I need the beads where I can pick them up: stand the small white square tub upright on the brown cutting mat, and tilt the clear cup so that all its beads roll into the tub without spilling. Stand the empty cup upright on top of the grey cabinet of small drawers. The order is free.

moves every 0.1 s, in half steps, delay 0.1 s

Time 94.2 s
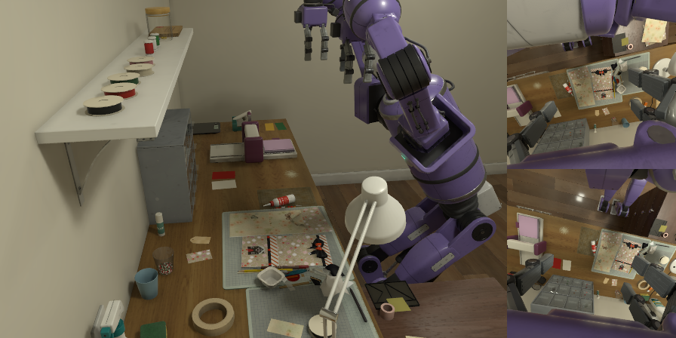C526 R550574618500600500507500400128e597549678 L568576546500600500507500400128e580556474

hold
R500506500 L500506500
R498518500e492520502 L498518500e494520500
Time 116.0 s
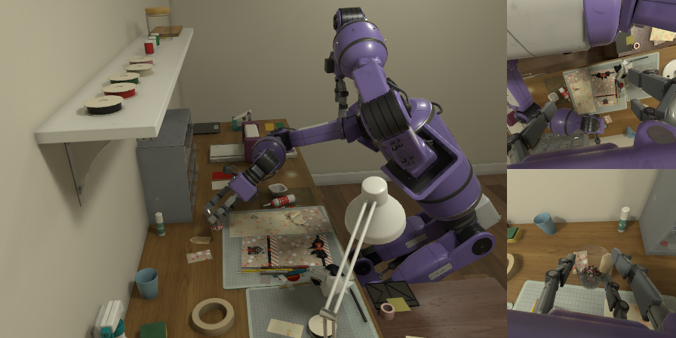C526 R469687551431570482506530595063e523663642 L566600546502600500507500400128e572580473

R571500580495528476500
R571502580497528476500
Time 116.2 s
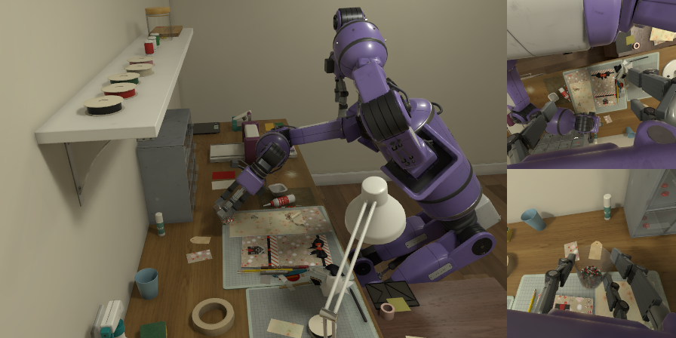C526 R477687560435575487518531593063e525664647 L566600546502600500507500400128e572580473

R571502580497528476500e510478550
R571504582495528476500e510456560
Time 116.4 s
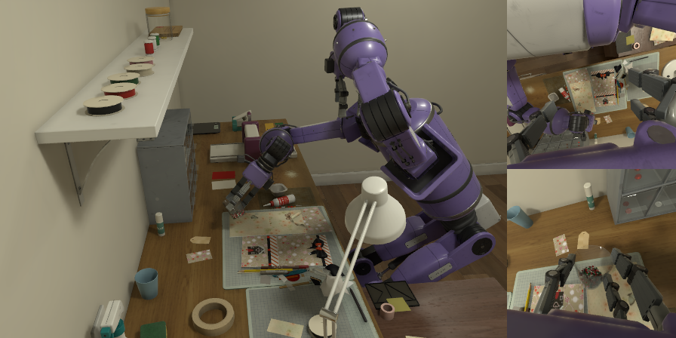C526 R485687568441580493530531590063e526662652 L566599546502600500507500400128e572580473

R569504582495528476500e512452562
R571506582497528476500e516444563
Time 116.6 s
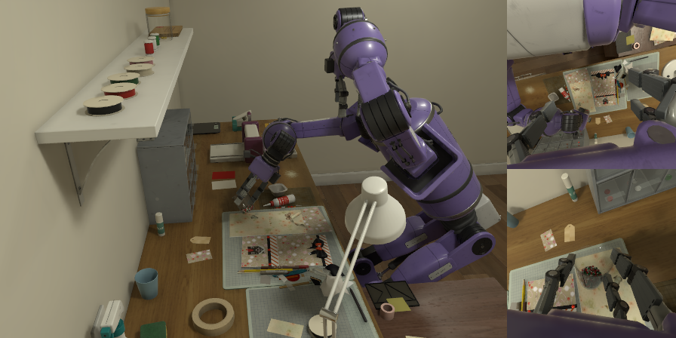C526 R490688575446584496539530587063e527657659 L566600546502600500507500400128e572580473

R569504582497528476500e522436567
R569506582495528474500e530454567
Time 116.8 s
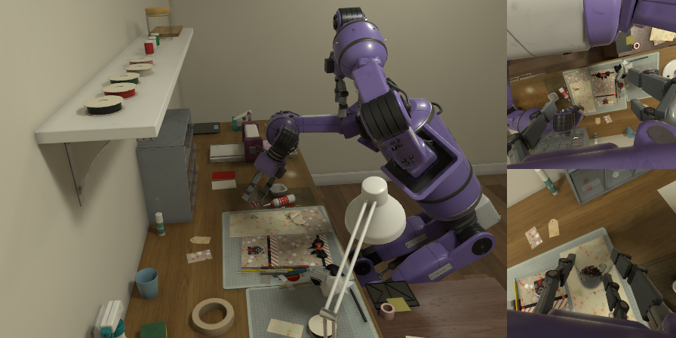C526 R498688584453588500551528582063e530650667 L566599546502600500507500400128e572580473

R571508582495528474500e536478565
R571510582497528476500e542488567
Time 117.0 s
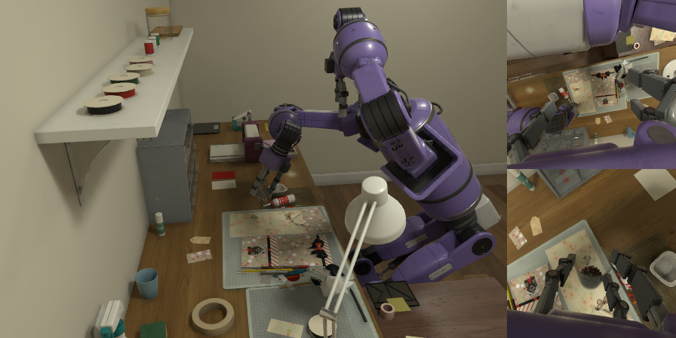C526 R508689595463593503564523574063e534648674 L566600546502600500507500400128e572580473

R569512580497528476500e546486562
R567514576495528476500
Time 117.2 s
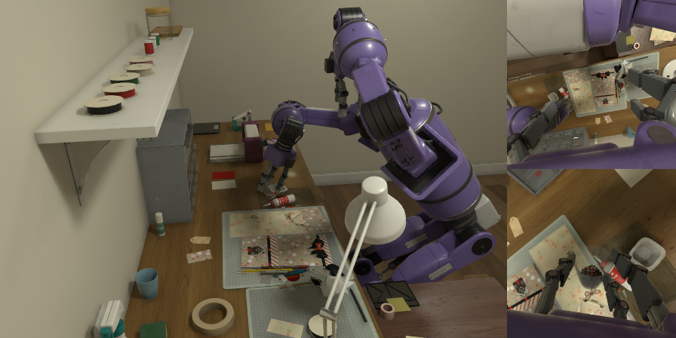C526 R515691604471596505573518566063e539646682 L566600546502600500507500400128e572580473

R564514572495526476500
R554514560495520478500
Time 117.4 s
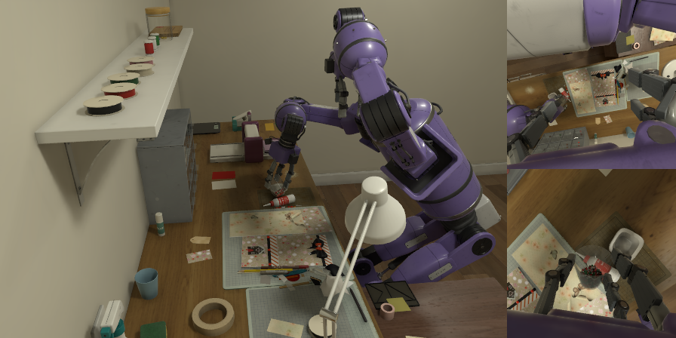C526 R520692610478597505578515560063e546644689 L566600546502600500507500400128e572580473

R542514549493516480500
R527512533489512480500
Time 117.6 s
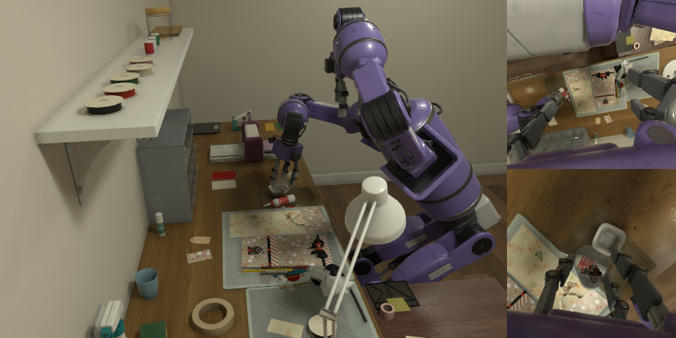C526 R525693615485599504583510555063e552642695 L566600546502600500507500400128e572580473

R515510522485506482500
R504508512483504485500
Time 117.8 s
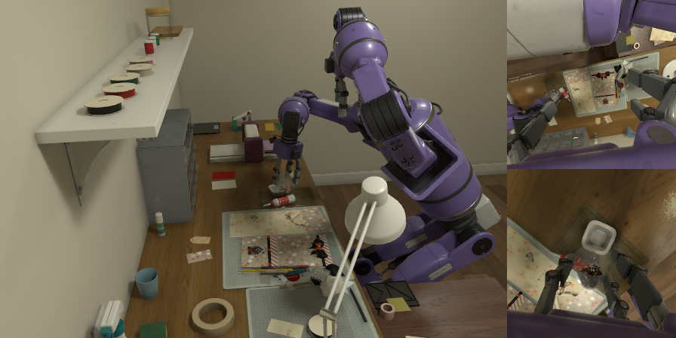C526 R527695618492600498585508552063e557640699 L566600546502600500507500400128e572580473

R500506508483502485500
R498504504486500488500
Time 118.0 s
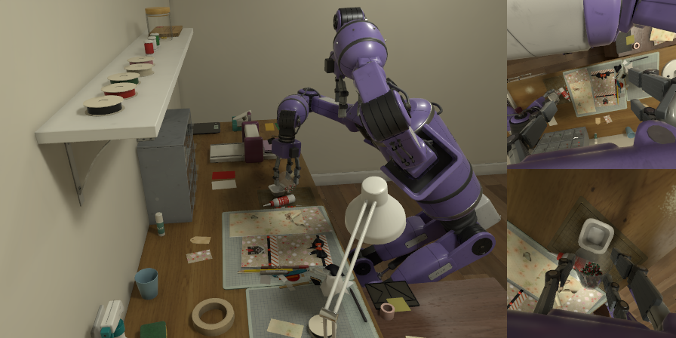C526 R527695618498600492586506551063e560639701 L566600546502600500507500400128e572580473

R498504502490500492500
R498502500494500496500
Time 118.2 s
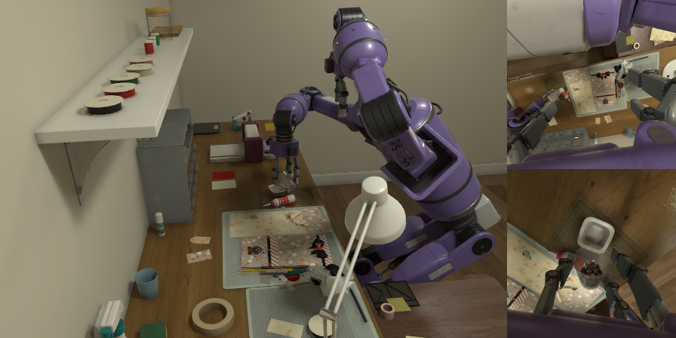C526 R527696619502599487586505551063e562638702 L566600546502600500507500400128e572580473

R498500500498500498500
hold
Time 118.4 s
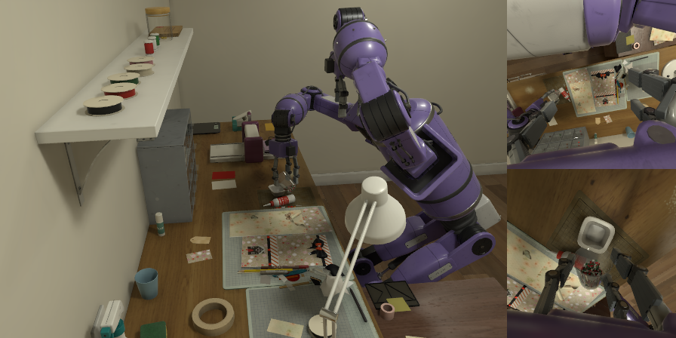C526 R526696619502599487586505551063e563638703 L566600546502600500507500400128e572580474

hold
hold
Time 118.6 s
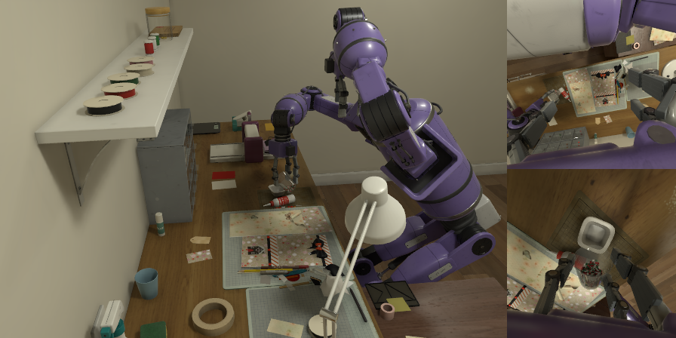C526 R526696619502599487586505551062e563638703 L566600546502600500507500400128e572580474

hold
hold
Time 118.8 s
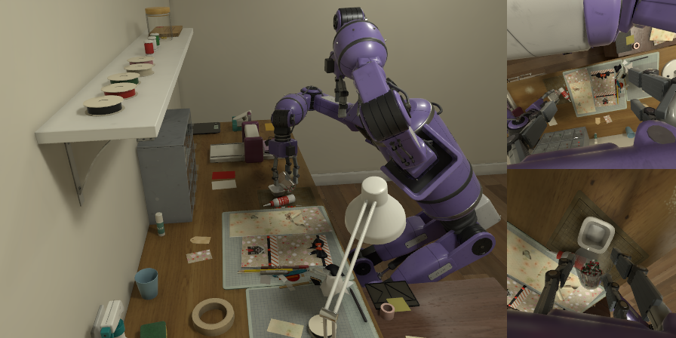C526 R526696619502599487586505551062e563638702 L566600546502600500507500400128e572580474

R500502500496500498500
R500504502494500494500
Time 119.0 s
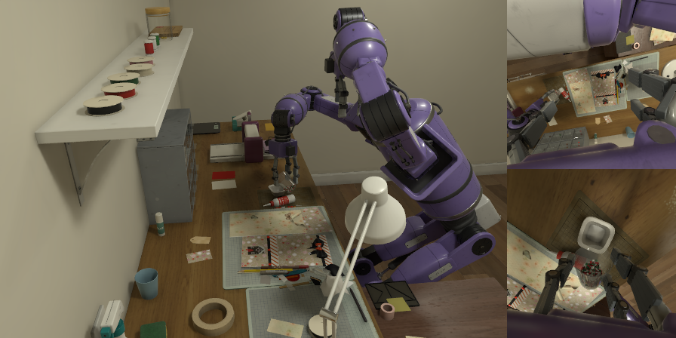C526 R526696619503599486586505551062e563638703 L566600546502600500507500400128e572580474

R498506504490500492500
R496506504488500490500
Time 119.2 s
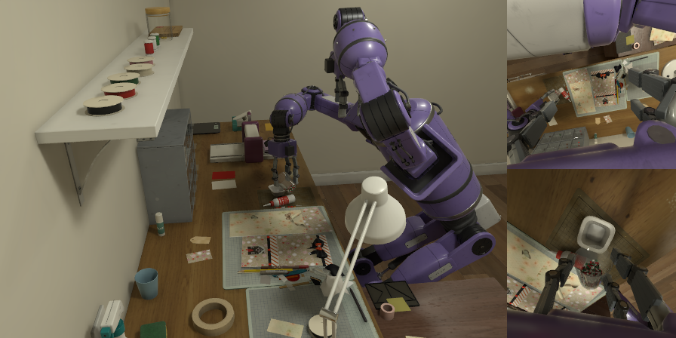C526 R526697619506598481586504551062e564638704 L566600546502600500507500400128e572580474

R496506506486500488500
R496506504484500487500
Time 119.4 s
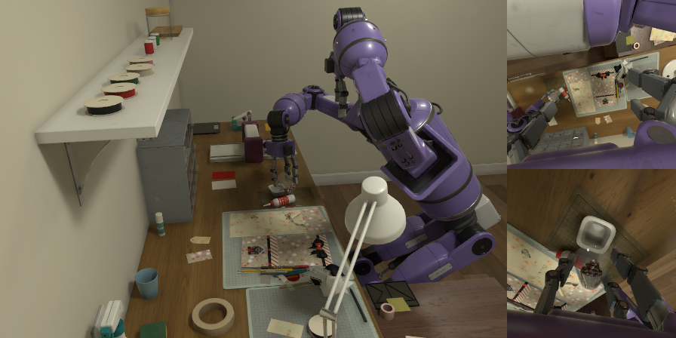C526 R526697620510597477586503551062e566638705 L566600546502600500507500400128e572580474

R498504504484500487500
R496502504486500488500
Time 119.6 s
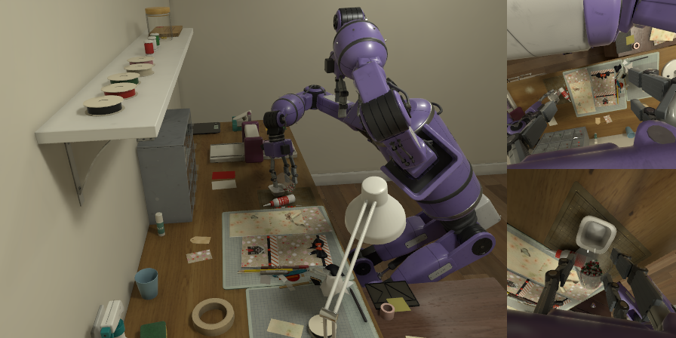C526 R526698620515594470586502550062e567638705 L566600546502600500507500400128e572580473

R496502504488500490500
R498502504488500490500
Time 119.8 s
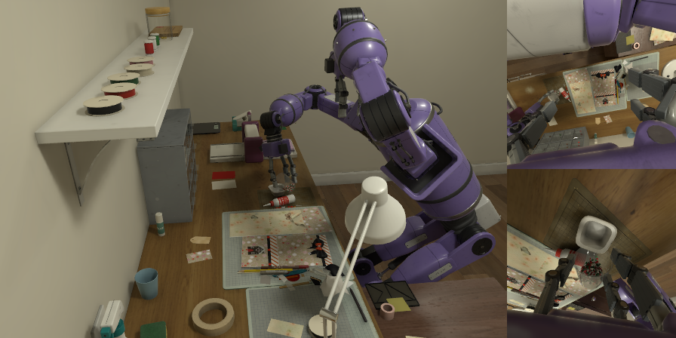C526 R525698620519592466586501550062e568638706 L566600546502600500507500400128e572580473

R498502504488500492500
R496500502490500492500
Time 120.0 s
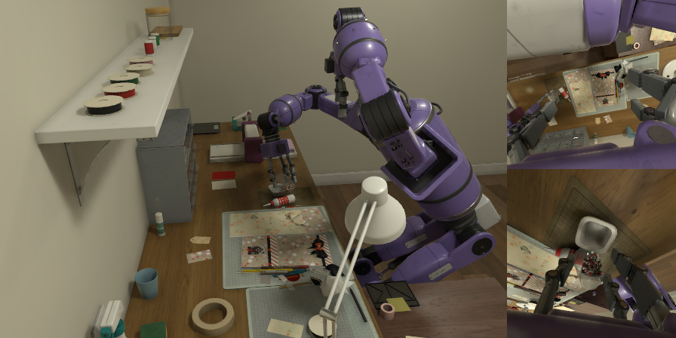C526 R525698621522590461586501550063e569638706 L566600546502600500507500400128e572580473

R498500502492500492500
R498500502492500492500
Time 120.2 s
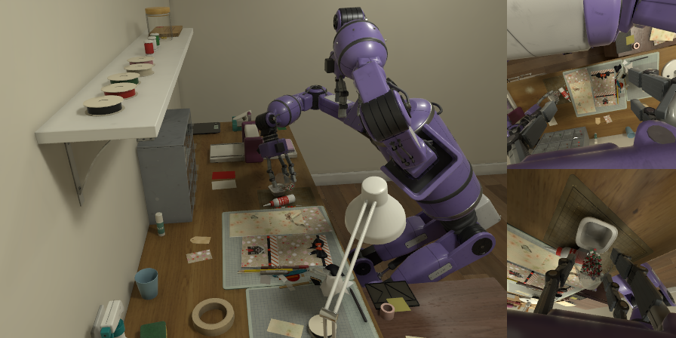C526 R525698621525587458586500550063e569639706 L566600546502600500507500400128e572580474

R498500504492500494500
R498500502492500494500
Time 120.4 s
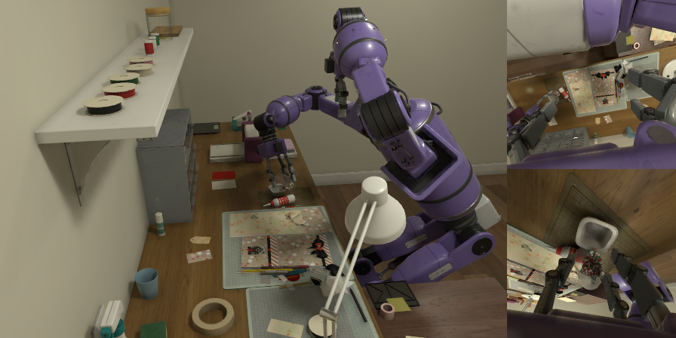C526 R524698621527586456586499550063e569639706 L566600546502600500507500400128e572580474

R498500502492500492500
R498500502492500494500
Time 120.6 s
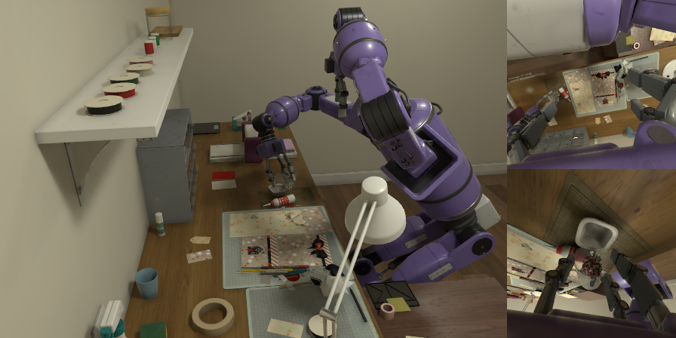C526 R524698622530583452586498550063e569640706 L566600546502600500507500400128e572580474

R498500502494500494500
R498500502494500494500
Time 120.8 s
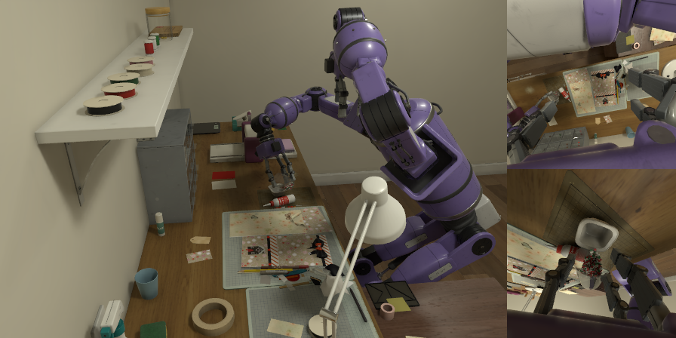C526 R524698622531581451586498551063e569641706 L566600546502600500507500400128e572580473

R498500502492500494500
R498500504492500494500
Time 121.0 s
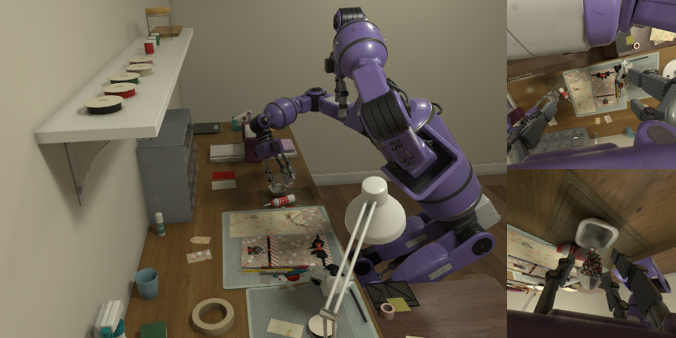C526 R524698622533579448586498551063e569642706 L566600546502600500507500400128e572580474

R498500504494500494500
R498498502492500492500
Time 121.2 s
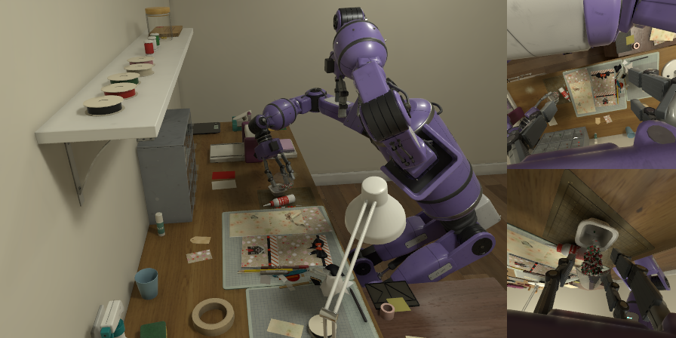C526 R524698623535577446586497551063e569642706 L566600546502600500507500400128e572580474

R498498502492500492500
R498500502492500494500
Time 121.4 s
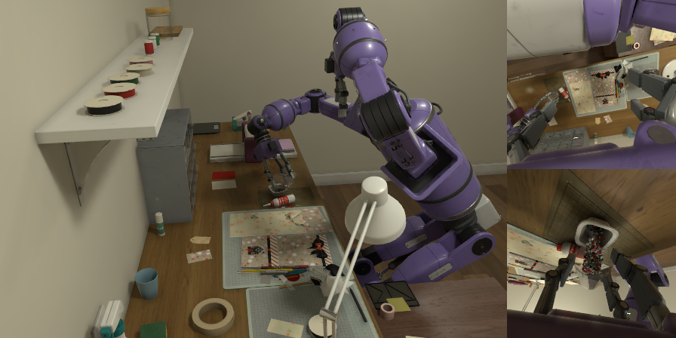C526 R523698623537574443586496551063e569643706 L566600546502600500507500400128e572580474

R498500502494500494500
R498498502494500494500
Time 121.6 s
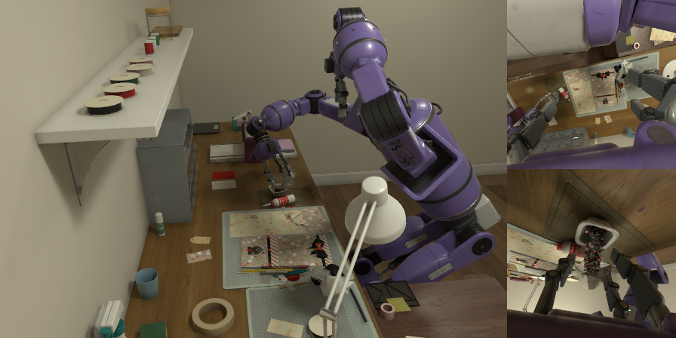C526 R523698623539571441586495551062e569644706 L566600546502600500507500400128e572580474

R498500502492500494500
R498500502492500494500
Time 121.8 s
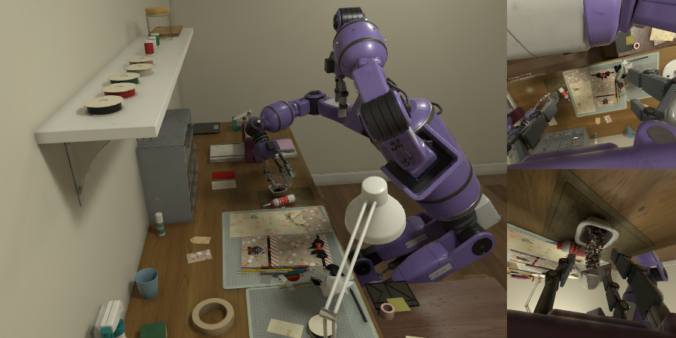C526 R523698623540568439586495551062e569645706 L566600546502600500507500400128e572580474

R498500502494500494500
R498500502494500494500
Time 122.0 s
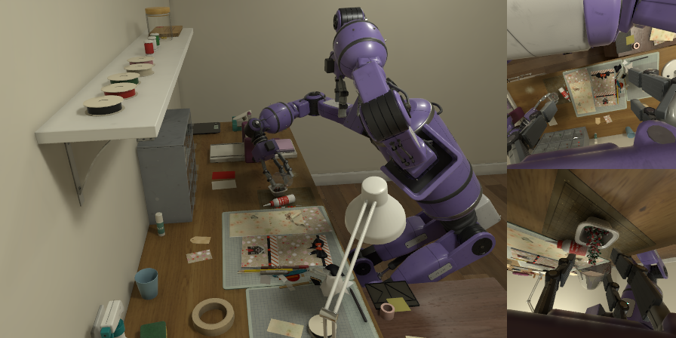C526 R523698624542566438586495551062e568646706 L566600546502600500507500400128e572580474

R498500502492500494500
R498500504494500494500
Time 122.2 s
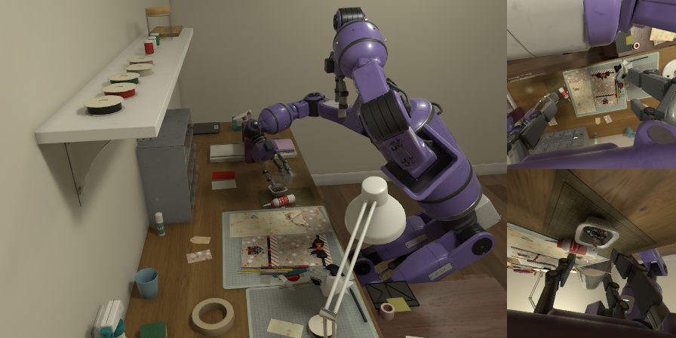C526 R522698624543563435586494551062e568648706 L566600546502600500507500400128e572580474

R500500502496500496500
R500500500496500498500
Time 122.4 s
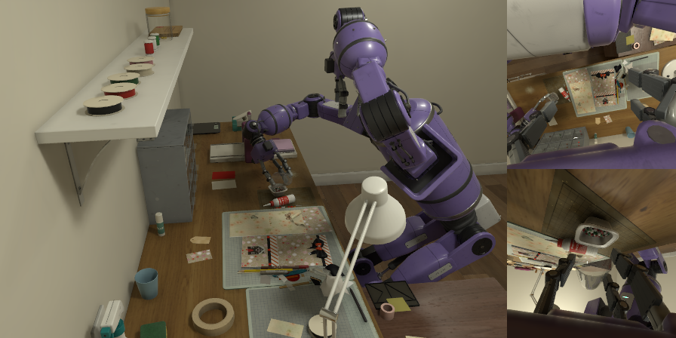C526 R522698624544561434585494552062e568648705 L566600546502600500507500400128e572580474

R498500500498500498500
hold
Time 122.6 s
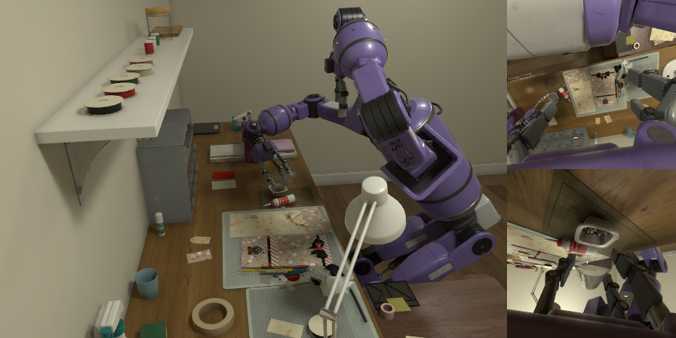C526 R522698624545560434585493552062e568649705 L566600546502600500507500400128e572580474

hold
hold
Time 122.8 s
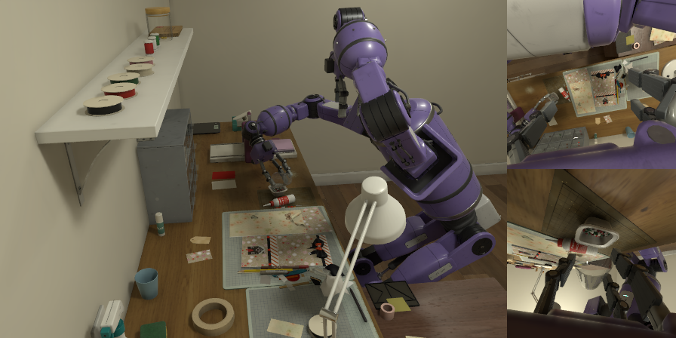C526 R522698624545560434585493552062e568649705 L566600546502600500507500400128e572580474

R498486500500500502500
R494472500502498506500
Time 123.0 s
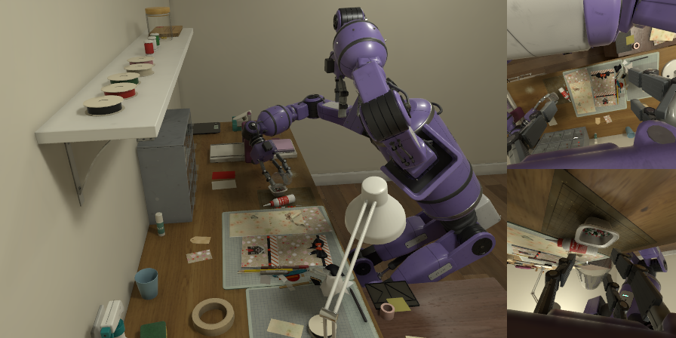C526 R522697624544561434585494552062e568648705 L566600546502600500507500400128e572580474

R488460500506496510500
R484450499508496514500
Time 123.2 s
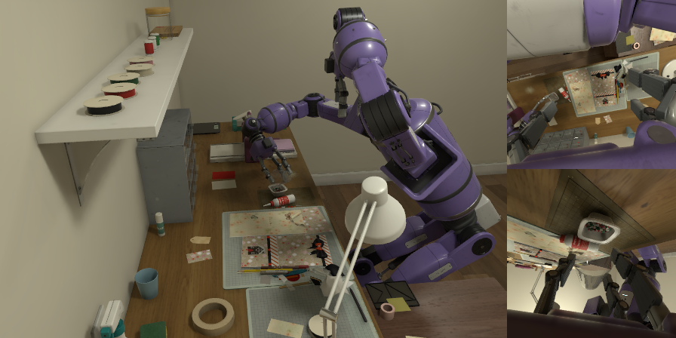C526 R521692624543564436585496553062e567646705 L566600546502600500507500400128e572580474

R478440499511494522500
R474434499513494526500
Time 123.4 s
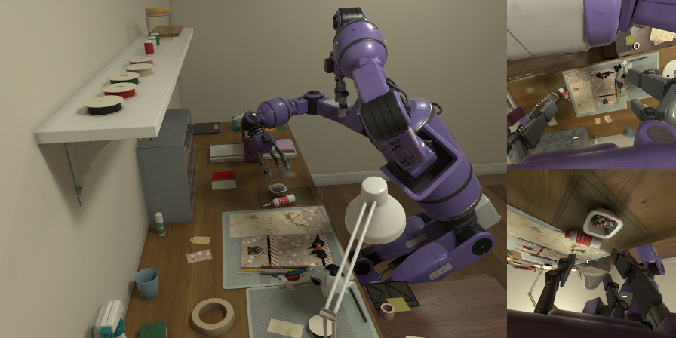C526 R518686624539569440584500554062e567643705 L566600546502600500507500400128e572580474

R470432499515492530500
R466436497517492531500
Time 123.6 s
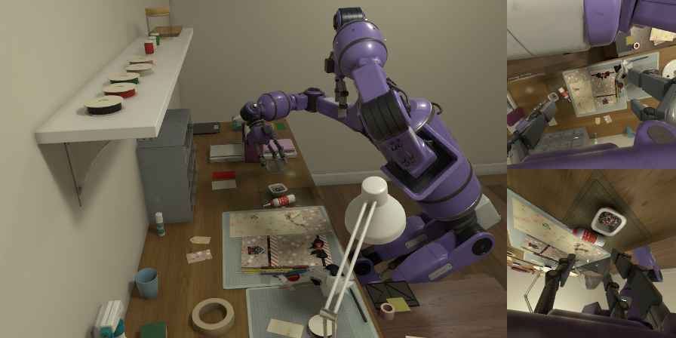C526 R515678624533577445582506557062e565640704 L566600546502600500507500400128e572580474

R462436497517492531500
R460438497515492530500
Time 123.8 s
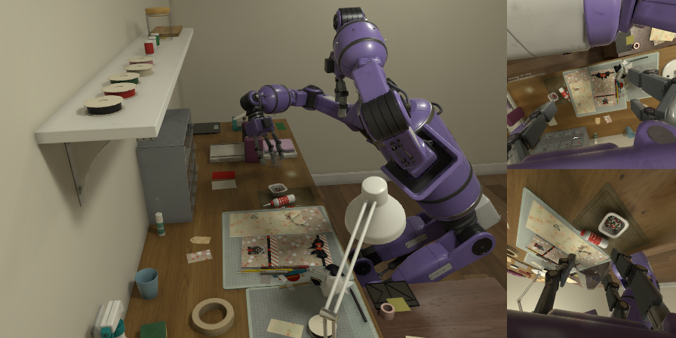C526 R510669624522585453578514561062e563637702 L566600546502600500507500400128e572580474

R458440497515492530500
R458440497517492529500
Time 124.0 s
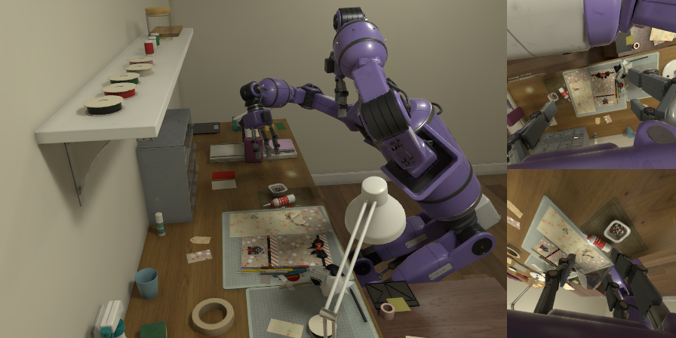C526 R505663623514590459574519564062e559636700 L566600546502600500507500400128e572580474

R456440495517492531500
R452442496517492531500
